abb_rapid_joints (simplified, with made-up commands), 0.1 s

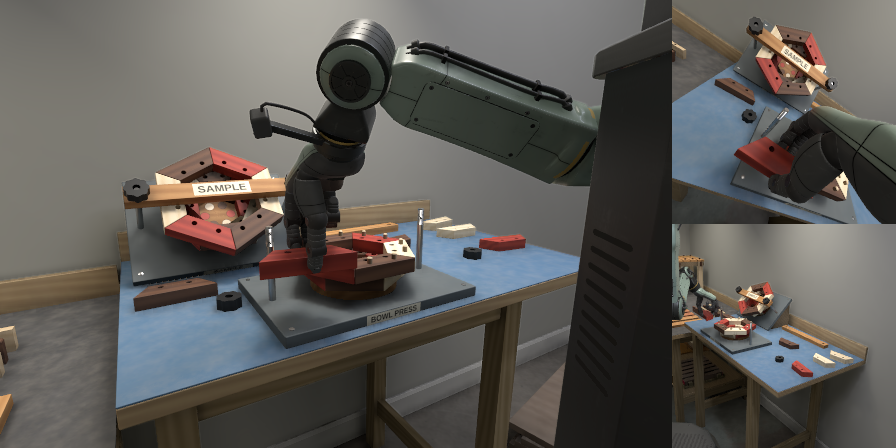R joints -97 -10 120 -34 -93 61, 142 376 126, 0 1 -100, 88 48 0, 38, tips 20 27 149, 31 84 150, 8 84 150, -13 50 69. Torso joints 765. Base. Camera -355 251 281, 96 17 -22, 17 -99 -1
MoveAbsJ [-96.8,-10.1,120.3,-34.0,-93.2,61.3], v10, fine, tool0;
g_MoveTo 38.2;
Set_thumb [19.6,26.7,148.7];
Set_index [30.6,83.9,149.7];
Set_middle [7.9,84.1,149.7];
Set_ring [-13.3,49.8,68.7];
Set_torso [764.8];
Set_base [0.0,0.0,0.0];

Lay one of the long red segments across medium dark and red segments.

MoveAbsJ [-92.9,-11.5,123.5,-36.1,-98.7,64.9], v300, fine, tool0;
g_MoveTo 23.4;
Set_thumb [23.7,67.5,134.5];
Set_index [28.9,62.6,143.7];
Set_middle [7.1,63.7,141.8];
Set_ring [-13.3,51.8,67.0];
